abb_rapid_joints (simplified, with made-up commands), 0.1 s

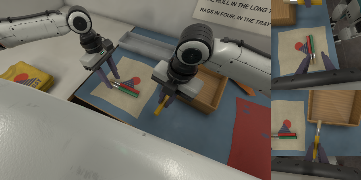R joints 74 15 -78 108 77 -100 105, 363 0 97, 0 2 -100, -26 -96 -2, 17. L joints 65 65 -71 115 91 -81 -49, 392 237 75, -3 -26 -97, -99 11 0, 49. Torso joints 375. Base. Head 22 58. Camera 134 26 510, 49 20 -85, 37 -93 0
T_ROB_R: MoveAbsJ [73.9,14.7,-78.4,107.8,77.1,-100.2,105.5], v10, fine, tool0;
T_ROB_R: g_MoveTo 16.7;
T_ROB_L: MoveAbsJ [65.0,65.3,-71.1,115.5,90.5,-80.7,-49.1], v10, fine, tool0;
T_ROB_L: g_MoveTo 48.5;
Set_torso [375.5];
Set_base [0.0,0.0,0.0];
Set_head [22.0,58.1];

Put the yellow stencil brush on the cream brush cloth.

T_ROB_R: MoveAbsJ [74.8,13.1,-79.1,105.7,77.3,-99.9,96.8], v100, fine, tool0;
T_ROB_R: g_MoveTo 14.1;
T_ROB_L: MoveAbsJ [64.8,66.5,-70.9,116.6,90.4,-80.5,-49.7], v50, fine, tool0;
